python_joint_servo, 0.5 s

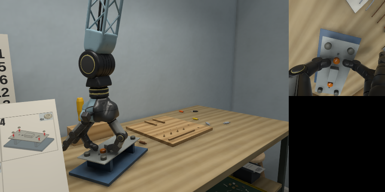R joints -4 69 -2 96 6 15 -13, 700 24 65, 0 0 -100, 99 17 0, 30, tips 0 -28 158, 30 123 158, 0 26 160, -30 123 158. Torso joints 800. Camera 297 537 349, 43 -89 -17, -90 -43 -2
arm.servo_j([-0.068, 1.209, -0.035, 1.676, 0.111, 0.261, -0.225])
arm.gripper.move(0.030)
arm.move_thumb(0.000, -0.028, 0.158)
arm.move_index(0.030, 0.123, 0.158)
arm.move_middle(0.000, 0.026, 0.160)
arm.move_ring(-0.030, 0.123, 0.158)
torso.move(0.800)

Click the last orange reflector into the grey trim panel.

arm.servo_j([-0.072, 1.073, -0.037, 1.810, 0.107, 0.263, -0.221])
arm.gripper.move(0.031)
arm.move_index(0.030, 0.124, 0.157)
arm.move_middle(0.000, 0.027, 0.160)
arm.move_ring(-0.030, 0.125, 0.156)
